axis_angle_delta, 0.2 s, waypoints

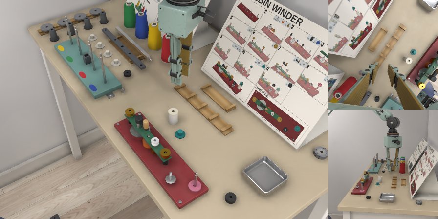R 862 -173 913, -1 -1 -100, -89 -46 1, 37. Camera 358 -846 1602, 39 59 -71, 83 -56 -1

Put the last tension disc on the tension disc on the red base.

position: 2.7 4.7 -0.6; rotation: 0.03 -0.14 -0.99 5.0
